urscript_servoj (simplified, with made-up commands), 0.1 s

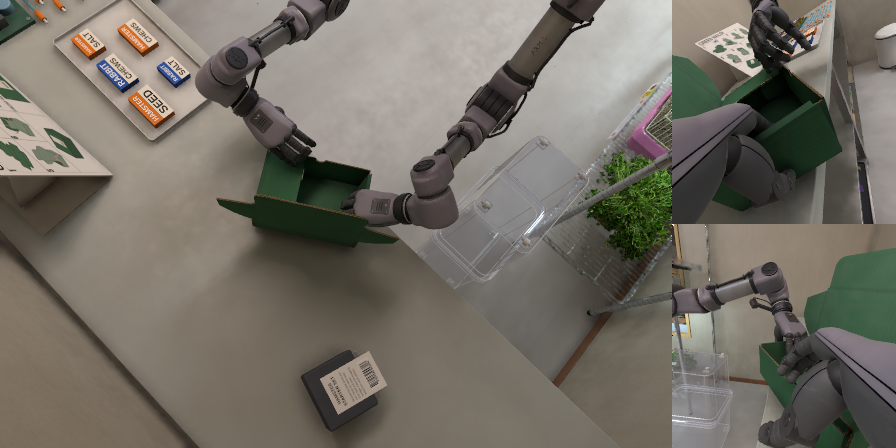R joints 41 -4 64 63 -106 -45, 540 -41 946, -45 41 -80, 28 91 31, 57, tips 15 5 124, 23 78 125, 5 76 125, -14 85 122, -36 87 110. L joints 24 2 90 41 -91 -50, 555 161 877, 0 -14 -99, -49 86 -12, 11, tips 15 -38 121, 22 -63 124, 5 -65 123, -12 -65 121, -32 -66 109. Torso joints 477. Base. Camera 975 252 1961, -31 -10 -95, -64 76 13
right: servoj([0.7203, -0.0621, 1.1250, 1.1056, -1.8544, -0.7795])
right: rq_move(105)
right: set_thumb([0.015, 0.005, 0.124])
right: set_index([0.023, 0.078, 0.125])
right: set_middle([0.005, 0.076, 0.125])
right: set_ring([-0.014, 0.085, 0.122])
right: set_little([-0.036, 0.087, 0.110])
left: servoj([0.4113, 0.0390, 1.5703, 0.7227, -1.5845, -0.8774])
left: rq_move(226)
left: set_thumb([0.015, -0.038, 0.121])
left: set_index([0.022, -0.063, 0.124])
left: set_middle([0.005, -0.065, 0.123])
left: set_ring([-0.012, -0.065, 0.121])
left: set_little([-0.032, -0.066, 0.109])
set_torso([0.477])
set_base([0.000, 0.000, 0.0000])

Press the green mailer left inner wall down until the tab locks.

right: servoj([0.7187, -0.0628, 1.1249, 1.1049, -1.8549, -0.7786])
right: set_index([0.023, 0.077, 0.125])
right: set_middle([0.005, 0.077, 0.125])
right: set_little([-0.037, 0.086, 0.110])
left: servoj([0.4053, 0.0457, 1.5757, 0.7288, -1.5851, -0.8782])
left: rq_move(255)
left: set_thumb([0.018, -0.059, 0.112])
left: set_index([0.020, -0.043, 0.117])
left: set_middle([0.005, -0.060, 0.122])
left: set_ring([-0.012, -0.061, 0.120])
left: set_little([-0.031, -0.062, 0.109])
set_base([0.000, 0.000, -0.0002])
